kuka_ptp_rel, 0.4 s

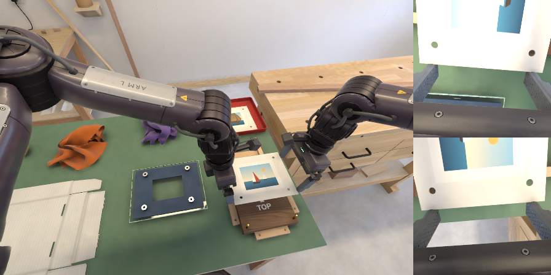R joints 110 57 -122 109 -66 13 -142, 445 -246 79, -4 16 -99, 98 20 0, 110. L joints 103 13 -111 106 -60 5 -75, 402 -44 79, 3 -16 -99, -98 -20 0, 110. Torso joints 716. Base. Head 2 50. Camera 132 0 603, 64 2 -77, 4 -100 0

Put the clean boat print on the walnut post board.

SET_base({forward -17.8, left -0.8, turn_left -0.09})
